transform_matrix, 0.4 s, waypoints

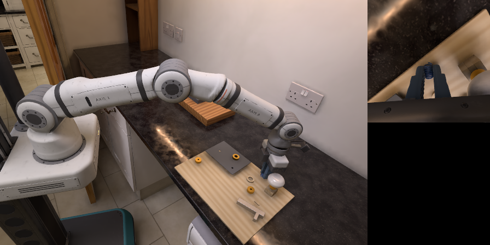R 764 -208 26, -1 0 -100, -20 -98 0, 13. Base. Camera 306 -626 631, 24 76 -60, 97 -25 7
matrix: 0.979 -0.203 -0.006 0.764 -0.203 -0.979 0.000 -0.208 -0.006 0.001 -1.000 0.026; gripper: 0.013
base: 0.000 0.000 0.000

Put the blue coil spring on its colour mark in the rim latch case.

matrix: 0.979 -0.203 -0.005 0.764 -0.203 -0.979 0.000 -0.207 -0.005 0.001 -1.000 0.045; gripper: 0.000
